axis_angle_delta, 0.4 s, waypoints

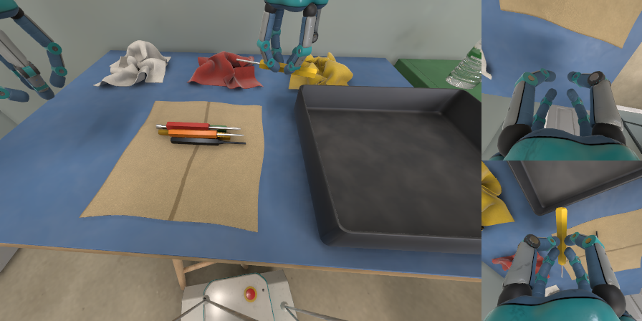R 453 -130 114, -1 0 -100, -24 97 0, 14, tips 0 -13 121, 14 0 122, 0 14 122, -14 0 122. L 430 234 118, 0 0 -100, -69 -72 0, 29, tips 0 21 123, 21 0 123, 0 -21 123, -21 0 123. Base. Head -9 52. Camera 151 -11 253, 61 -9 -79, -15 -99 0

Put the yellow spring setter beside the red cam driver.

right position: -3.0 15.2 -1.7; rotation: 0.02 0.00 1.00 17.2; gripper: 0.0; thumb: 0.0 1.4 -0.8; index: -2.5 0.1 -1.7; middle: 0.0 -2.4 -1.6; ring: 2.4 0.1 -1.6
left position: 0.0 0.0 0.0; gripper: 2.9; index: 0.0 0.0 0.0; middle: 0.0 0.0 0.0; ring: 0.0 0.0 0.0
base: 0.0 0.0 0.0
